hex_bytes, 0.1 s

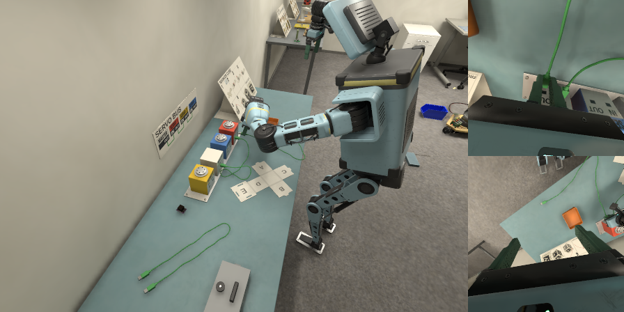R 413 476 1297, 0 100 0, -61 0 -79, 110. L 61 852 1096, -24 97 8, -30 0 -95, 14. Base. Camera 914, 0 69 73, 100 0 0

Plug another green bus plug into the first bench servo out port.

8008008008008008000007D8808815800800800FFF800800800
